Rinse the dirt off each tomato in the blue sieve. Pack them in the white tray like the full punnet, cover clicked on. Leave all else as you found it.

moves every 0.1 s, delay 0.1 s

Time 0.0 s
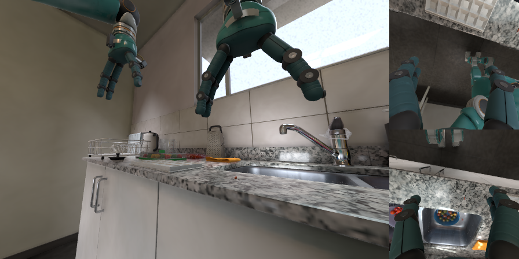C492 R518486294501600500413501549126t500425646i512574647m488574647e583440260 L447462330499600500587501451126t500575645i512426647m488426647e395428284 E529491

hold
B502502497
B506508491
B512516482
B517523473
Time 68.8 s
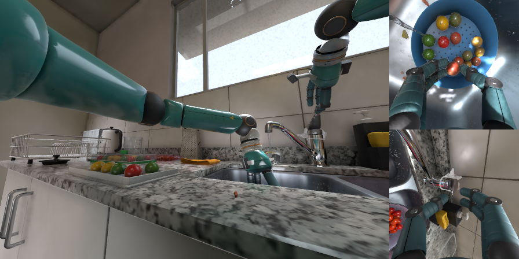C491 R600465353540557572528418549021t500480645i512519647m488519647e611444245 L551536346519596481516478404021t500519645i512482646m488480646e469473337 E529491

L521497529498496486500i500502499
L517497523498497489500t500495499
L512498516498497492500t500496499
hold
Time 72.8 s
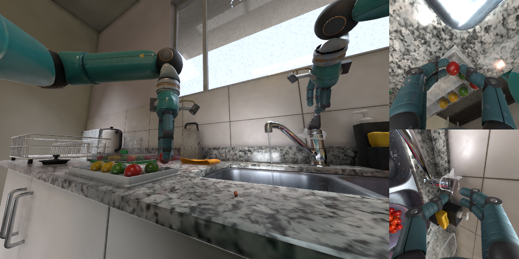C491 R600465353540557572528418549021t500480645i512519647m488519647e611444245 L483503329500600500526500404020t500519645i512482646m488480647e409451324 E529491

L501507500t500501500i500500501m500501500
Lt500502500i500498500m500498500
Lt500503500i500497500m500497500
L500500500t500503500i500496500m500496500
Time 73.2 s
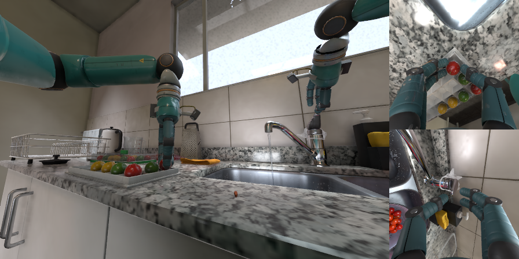C491 R600465353540557572528418549021t500480645i512519647m488519647e611444245 L483506329500600500526500404023t500520646i512481647m488479647e409452325 E529491

Lt500503500i500497500
Lt500503500i500498500m500499500
Li500498500
hold
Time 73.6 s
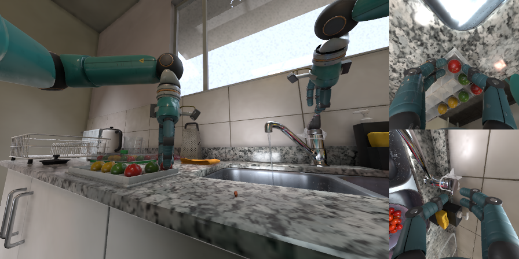C491 R600465353540557572528418549021t500480645i512519647m488519647e611444245 L483506329500600500526500403029t500523646i512478646m488476647e409452325 E529491

hold
hold
hold
L500488500
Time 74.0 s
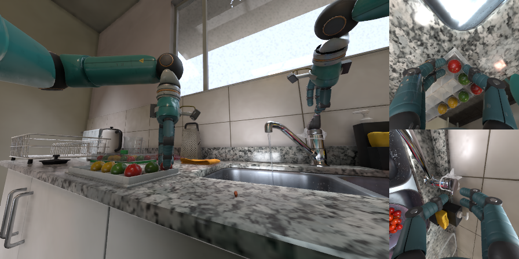C491 R600465353540557572528418549021t500480645i512519647m488519647e611444245 L483506329500600500526500404031t500525646i512477647m488476647e409452325 E529491

L502477501e503492499
L510477503500494500500e510491503
L518484506500488499500e517491506
L524492509499484499500
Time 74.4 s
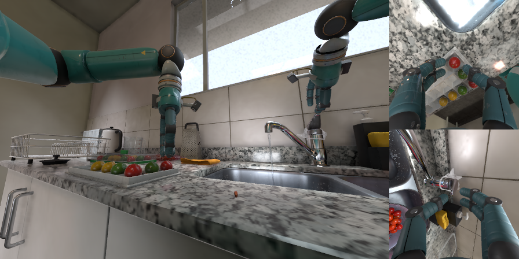C491 R600465353540557572528418549021t500480645i512519647m488519647e611444245 L485499329500600500529500404031t500525646i512477647m488476647e411450325 E529491

L527498510499483498500
L528501509500482498500
L528501509500481498500
L527501509500482498500
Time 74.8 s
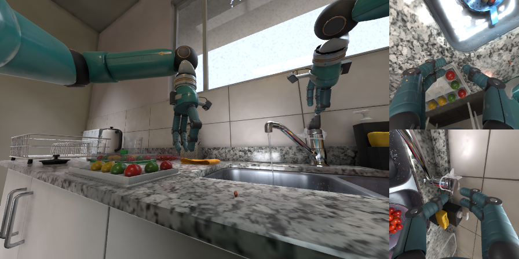C491 R600465353540557572528418549021t500480645i512519647m488519647e611444245 L496497333503600499552498415031t500525646i512477647m488476647e421448329 E529491

L527503509500482498500
L526505509500482498500
L525507509500482498500
L525508508499482498500
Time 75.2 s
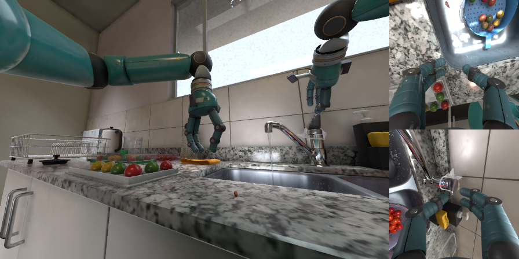C491 R600465353540557572528418549021t500480645i512519647m488519647e611444246 L509498337506600500575496434031t500525646i512477647m488476647e433448333 E529491

L524510508499482498500
L523512508500482498500e518500503
L522515507500482498500
L522516507500482498500
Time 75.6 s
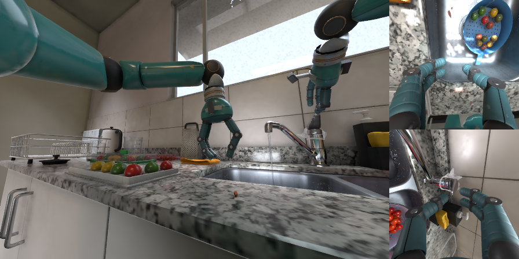C491 R600465353540557572528418549021t500480645i512519647m488519647e611444245 L520503341508600501590493457031t500525646i512477647m488476647e442449335 E529491

L522518507500482498500
L522519507500482498500
L521519507500482498500
L521519507500482497500
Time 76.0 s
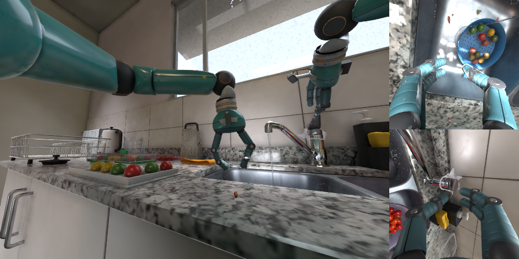C491 R600465353540557572528418549021t500480645i512519647m488519647e611444245 L528510344510599502597491479031t500525646i512477647m488476647e448451336 E529491

L521519507500482497500
L521519506499482498500
L521519507500482498500
L521519507500482498500e520506499
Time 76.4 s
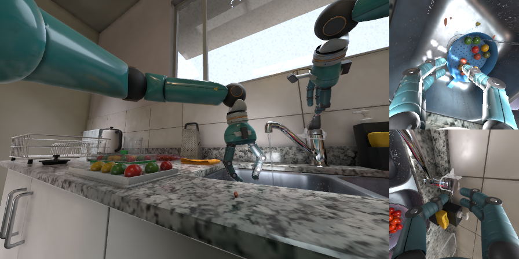C491 R600465353540557572528418549021t500480645i512519647m488519647e611444245 L537518347512599504599487507031t500525646i512477647m488476647e456455337 E529491

L522519507500482498500e523505498
L522518507500482498500
L521519507500482498500
L520520506499482498500
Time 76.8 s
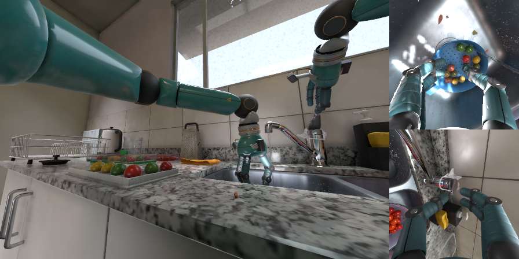C491 R600465353540557572528418549021t500480645i512519647m488519647e611444245 L547526350513599508593485533031t500525646i512477647m488476647e466458336 E529491

L519517506500484498500
L516514505500487498500
L511510503500491499500
L505505502500495499500
